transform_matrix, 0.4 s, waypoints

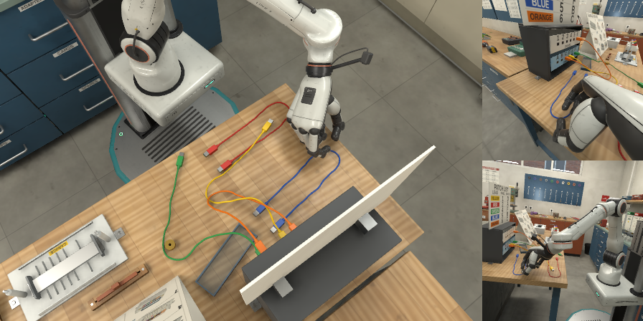R 663 127 23, 50 7 -86, 14 -99 0, 9, tips 24 45 155, 25 88 156, 9 62 105, -14 58 94, -31 55 85. Base. Camera 838 -335 955, -31 26 -91, 71 70 -4
matrix: 0.854 0.141 0.501 0.663 0.122 -0.990 0.071 0.127 0.506 0.001 -0.863 0.023; gripper: 0.009; thumb: 0.024 0.045 0.155; index: 0.025 0.088 0.156; middle: 0.009 0.062 0.105; ring: -0.014 0.058 0.094; little: -0.031 0.055 0.085
base: 0.000 0.000 0.000

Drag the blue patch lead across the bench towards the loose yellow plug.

matrix: 0.854 0.142 0.501 0.677 0.123 -0.990 0.071 0.127 0.506 0.001 -0.863 -0.002; gripper: 0.002; thumb: 0.024 0.051 0.155; index: 0.025 0.084 0.157; ring: -0.015 0.058 0.093; little: -0.030 0.056 0.085
